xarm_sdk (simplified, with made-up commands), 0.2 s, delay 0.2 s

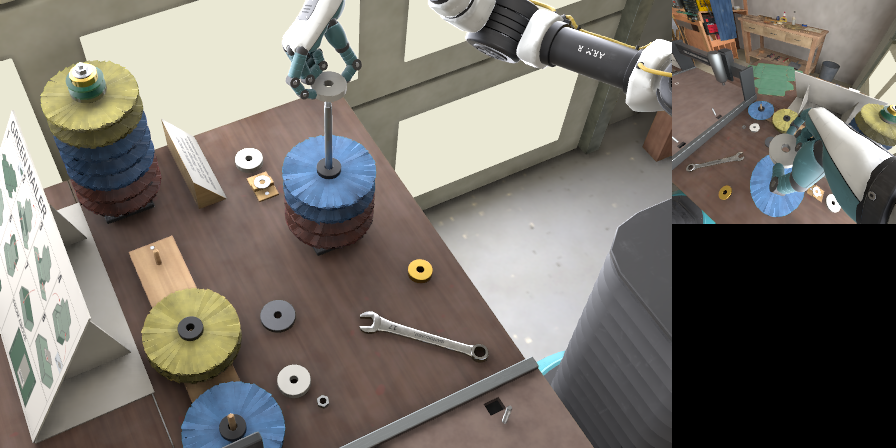R 479 -452 349, -9 49 -87, 98 21 2, 30, tips 16 16 110, 16 77 110, 6 45 63, -10 42 56, -22 42 51. Base. Camera 852 365 1242, -25 -54 -81, -90 43 0
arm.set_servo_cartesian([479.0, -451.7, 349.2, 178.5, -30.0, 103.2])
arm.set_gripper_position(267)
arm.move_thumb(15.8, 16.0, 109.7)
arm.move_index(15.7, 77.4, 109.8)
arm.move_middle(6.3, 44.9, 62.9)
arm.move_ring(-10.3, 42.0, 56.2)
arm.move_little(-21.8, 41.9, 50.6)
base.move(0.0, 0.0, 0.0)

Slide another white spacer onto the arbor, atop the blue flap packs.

arm.set_servo_cartesian([480.0, -452.8, 331.0, 178.9, -29.6, 103.5])
arm.set_gripper_position(130)
arm.move_thumb(16.6, 27.2, 107.6)
arm.move_index(16.8, 67.0, 107.9)
arm.move_middle(6.3, 44.4, 63.2)
arm.move_ring(-10.4, 41.9, 56.7)
arm.move_little(-21.4, 41.9, 50.4)
base.move(0.0, -0.2, 0.0)
